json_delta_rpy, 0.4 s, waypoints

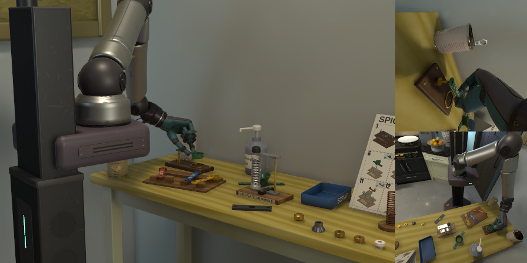R 512 232 834, 18 -62 -77, 98 18 8, 3, tips 15 32 124, 16 57 126, 6 44 65, -10 43 57, -22 41 52. Base. Camera -663 -1308 1281, 60 77 -19, 79 -62 0

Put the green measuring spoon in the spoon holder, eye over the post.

{"arm": {"position": {"x": 0.1, "y": -0.5, "z": -14.4}, "rotation": {"roll": 0.3, "pitch": -0.3, "yaw": 0.5}, "grip": 0.00, "thumb": {"thumb_x": 0.5, "thumb_y": 7.9, "thumb_z": -1.8}, "index": {"index_x": 1.0, "index_y": -7.2, "index_z": -2.8}, "middle": {"middle_x": -0.1, "middle_y": -0.1, "middle_z": -0.2}, "ring": {"ring_x": -0.2, "ring_y": 0.3, "ring_z": -0.2}, "little": {"little_x": 0.5, "little_y": -0.4, "little_z": 0.8}}}
